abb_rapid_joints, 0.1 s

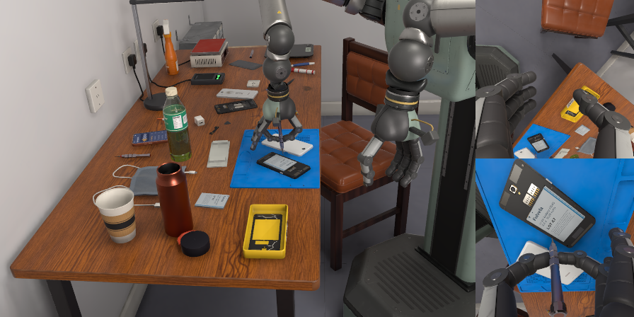R joints 116 34 -128 121 -65 9 -159, 435 -204 63, -5 -8 -100, 87 -50 0, 5, tips 0 -13 129, 23 81 144, 0 10 131, -23 81 144. L joints 139 55 -126 125 -76 15 -26, 472 291 216, 18 0 -98, 98 -2 18, 52, tips 0 36 145, 23 -34 146, 0 -34 146, -23 -34 146. Torso joints 629. Base. Camera 1056 971 770, -33 -80 -49, -90 42 -8
T_ROB_R: MoveAbsJ [116.0,34.3,-128.1,120.7,-64.9,9.3,-159.4], vmax, fine, tool0;
T_ROB_R: g_MoveTo 5.0;
T_ROB_R: Set_thumb [0.0,-13.1,129.1];
T_ROB_R: Set_index [23.0,81.0,144.3];
T_ROB_R: Set_middle [0.0,9.6,130.8];
T_ROB_R: Set_ring [-23.0,81.0,144.3];
T_ROB_L: MoveAbsJ [139.2,55.2,-126.1,125.3,-75.6,15.0,-25.7], vmax, fine, tool0;
T_ROB_L: g_MoveTo 52.5;
T_ROB_L: Set_thumb [0.0,35.9,145.2];
T_ROB_L: Set_index [23.0,-34.2,146.4];
T_ROB_L: Set_middle [0.0,-34.3,146.5];
T_ROB_L: Set_ring [-23.0,-34.5,146.2];
Set_torso [628.9];
Set_base [0.0,0.0,0.0];

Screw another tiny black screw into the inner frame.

T_ROB_R: MoveAbsJ [115.5,34.1,-128.2,120.5,-64.6,8.9,-159.5], vmax, fine, tool0;
T_ROB_R: g_MoveTo 0.0;
T_ROB_R: Set_thumb [0.0,8.8,112.2];
T_ROB_R: Set_index [23.0,81.5,143.9];
T_ROB_R: Set_middle [0.0,-23.6,98.3];
T_ROB_R: Set_ring [-23.0,81.5,143.9];
T_ROB_L: g_MoveTo 52.3;
T_ROB_L: Set_thumb [0.0,36.0,145.1];
T_ROB_L: Set_index [23.0,-34.3,146.3];
T_ROB_L: Set_middle [0.0,-34.0,146.6];
T_ROB_L: Set_ring [-23.0,-34.3,146.7];
Set_base [0.1,0.0,0.0];
